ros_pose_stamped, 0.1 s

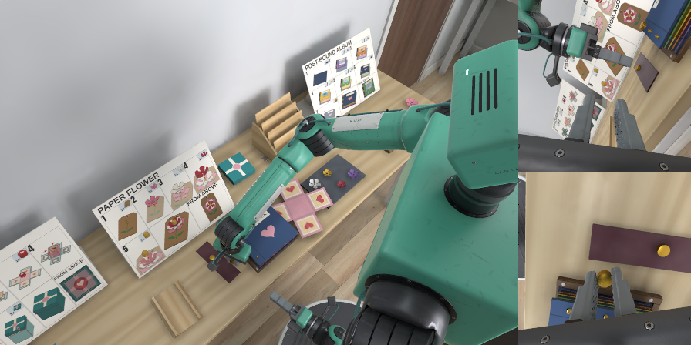R 495 30 874, 1 -1 -100, 100 8 1, 16. L 317 86 919, 99 -16 -3, -5 -15 -99, 23. Base. Camera 192 444 2068, 27 -52 -81, -88 -48 1
right_pose: {position: {x: 0.4948, y: 0.0300, z: 0.8744}, orientation: {x: 0.679, y: 0.734, z: -0.002, w: 0.006}}
right_gripper: {position: 0.0165}
left_pose: {position: {x: 0.3170, y: 0.0856, z: 0.9193}, orientation: {x: -0.505, y: 0.509, z: -0.563, w: 0.410}}
left_gripper: {position: 0.0235}
base: {forward: 0.0000, left: 0.0000, turn_left: 0.000}

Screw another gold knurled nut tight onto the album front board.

right_pose: {position: {x: 0.4938, y: 0.0165, z: 0.8786}, orientation: {x: 0.509, y: 0.861, z: -0.001, w: 0.004}}
right_gripper: {position: 0.0000}
base: {forward: 0.0000, left: 0.0001, turn_left: 0.000}
